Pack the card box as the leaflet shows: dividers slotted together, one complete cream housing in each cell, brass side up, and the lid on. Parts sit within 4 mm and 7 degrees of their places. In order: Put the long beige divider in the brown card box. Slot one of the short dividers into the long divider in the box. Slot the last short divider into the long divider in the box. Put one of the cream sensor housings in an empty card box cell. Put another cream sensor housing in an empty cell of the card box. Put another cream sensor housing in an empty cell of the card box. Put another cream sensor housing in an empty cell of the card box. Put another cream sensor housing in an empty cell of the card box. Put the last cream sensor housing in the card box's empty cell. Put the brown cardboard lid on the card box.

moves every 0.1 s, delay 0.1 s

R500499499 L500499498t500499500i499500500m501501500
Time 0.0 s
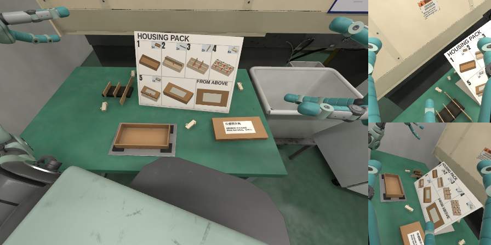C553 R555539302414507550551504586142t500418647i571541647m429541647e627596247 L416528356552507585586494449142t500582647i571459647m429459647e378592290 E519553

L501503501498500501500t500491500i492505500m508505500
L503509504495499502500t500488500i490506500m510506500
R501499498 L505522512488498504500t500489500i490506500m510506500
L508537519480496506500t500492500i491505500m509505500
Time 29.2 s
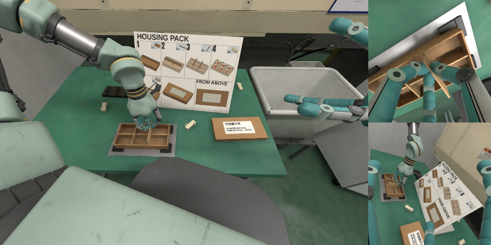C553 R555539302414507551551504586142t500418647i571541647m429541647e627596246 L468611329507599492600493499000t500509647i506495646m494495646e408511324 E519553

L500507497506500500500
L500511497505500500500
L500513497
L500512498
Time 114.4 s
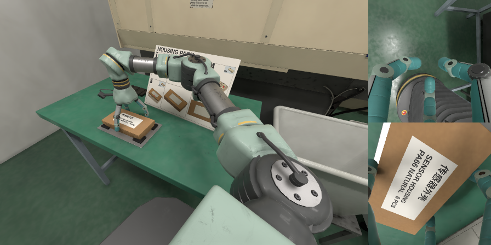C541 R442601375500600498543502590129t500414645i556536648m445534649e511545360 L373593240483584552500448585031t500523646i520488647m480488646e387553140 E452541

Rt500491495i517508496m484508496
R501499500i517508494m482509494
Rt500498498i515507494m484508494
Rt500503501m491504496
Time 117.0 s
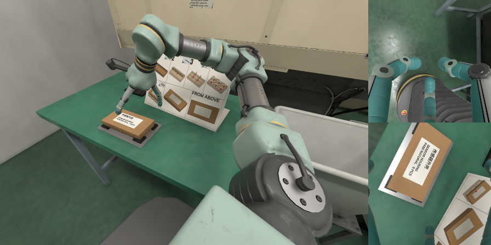C541 R457570366458587526545495589142t500410642i577545642m423545642e548540362 L373593240483584552499448585031t500523646i520488647m480488646e386553140 E452541

hold
hold
hold
hold
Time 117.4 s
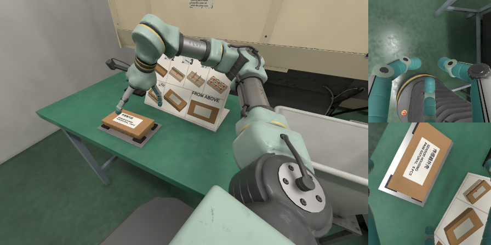C541 R457570366458587526545495589142t500410642i577545642m423545642e547540362 L373593240483584552500448585031t500523646i520488647m480488646e386553140 E452541

hold
hold
hold
hold
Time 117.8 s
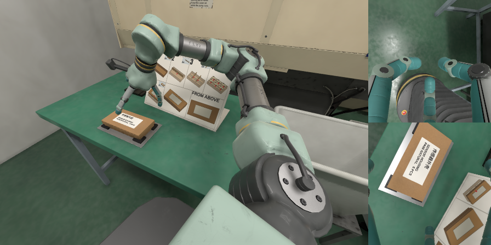C541 R457570366458587526545495589142t500410642i577545642m423545642e547540362 L373593240483584552500448585031t500523646i520488647m480488646e386553140 E452541

done
